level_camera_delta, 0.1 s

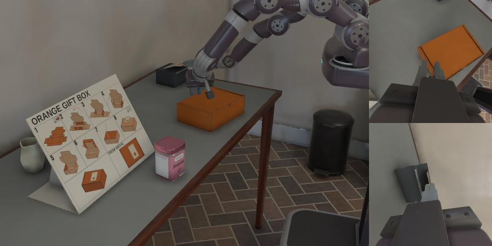R 11 689 2115, -89 21 40, -17 -98 12, 0. L 43 640 1641, -14 75 65, 98 1 20, 20. Base. Camera 1579, 0 43 90, 100 0 0

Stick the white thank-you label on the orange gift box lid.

R493474504499500498499 L500500500500500500500 B500500500
